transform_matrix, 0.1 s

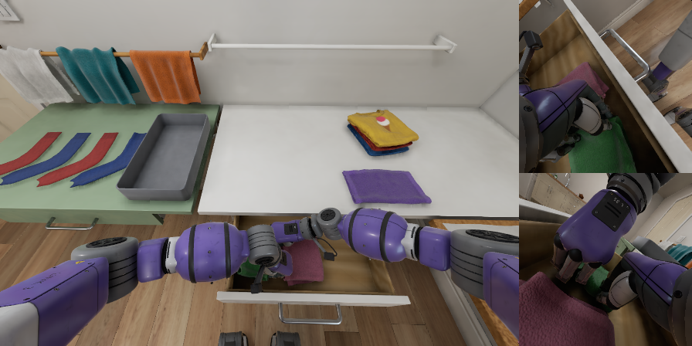R 347 -37 704, 1 37 -93, 1 93 37, 2, tips 19 36 124, 22 53 126, 9 52 126, -12 47 122. L 262 -29 704, 0 37 -93, 1 93 37, 2, tips 13 -37 124, 22 -53 125, 6 -53 126, -12 -47 121. Base. Head 0 52. Camera 140 0 1357, 62 0 -78, 0 -100 0
right matrix: -1.000 0.005 0.007 0.347 0.008 0.929 0.369 -0.037 -0.004 0.369 -0.929 0.704; gripper: 0.002; thumb: 0.019 0.036 0.124; index: 0.022 0.053 0.126; middle: 0.009 0.052 0.126; ring: -0.012 0.047 0.122
left matrix: -1.000 0.006 0.000 0.262 0.005 0.928 0.372 -0.029 0.002 0.372 -0.928 0.704; gripper: 0.002; thumb: 0.013 -0.037 0.124; index: 0.022 -0.053 0.125; middle: 0.006 -0.053 0.126; ring: -0.012 -0.047 0.121
base: 0.000 0.000 0.000
head: 0.000 0.902

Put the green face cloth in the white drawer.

right matrix: -1.000 0.006 0.007 0.348 0.008 0.936 0.353 -0.039 -0.005 0.353 -0.936 0.703; gripper: 0.000; thumb: 0.020 0.071 0.106; index: 0.018 0.028 0.114; middle: 0.005 0.040 0.119; ring: -0.012 0.049 0.122
left matrix: -1.000 0.002 -0.001 0.262 0.001 0.935 0.356 -0.031 0.002 0.356 -0.935 0.704; gripper: 0.000; thumb: 0.020 -0.073 0.106; index: 0.019 -0.035 0.116; middle: 0.005 -0.041 0.120; ring: -0.012 -0.044 0.120
head: 0.000 0.903
